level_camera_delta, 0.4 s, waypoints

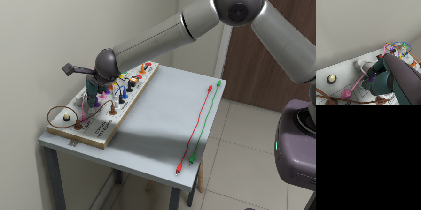R -170 652 840, -15 99 -4, -27 0 96, 0, tips 14 37 125, 17 52 126, 7 45 63, -10 42 56, -22 42 51. Base. Camera 1534, 4 61 79, 100 -7 0

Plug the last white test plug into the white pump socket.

R502502500500500498501t502512496i502489496m500500500r500501500l500500500 B500500500
